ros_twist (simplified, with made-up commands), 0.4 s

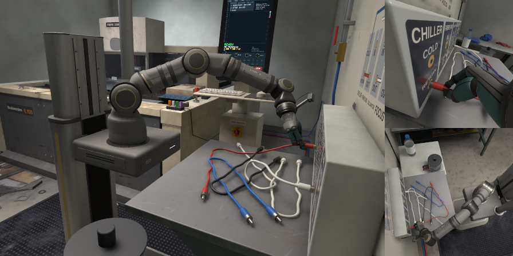R 625 143 49, 52 -5 -85, -13 -99 -3, 0, tips 10 38 103, 18 44 106, 5 37 55. Base. Camera 633 -671 318, -41 87 -28, 90 44 3

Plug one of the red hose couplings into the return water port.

twist: {linear: {x: 0.000, y: 0.000, z: 0.000}, angular: {x: 0.00, y: 0.00, z: 0.00}}
gripper: {position: 0.008}
thumb: {thumb_x: -0.002, thumb_y: -0.023, thumb_z: 0.004}
index: {index_x: -0.004, index_y: 0.029, index_z: 0.004}
middle: {middle_x: 0.000, middle_y: 0.003, middle_z: 0.005}
cmd_vel: {linear: {x: 0.000, y: 0.000}, angular: {z: 0.000}}
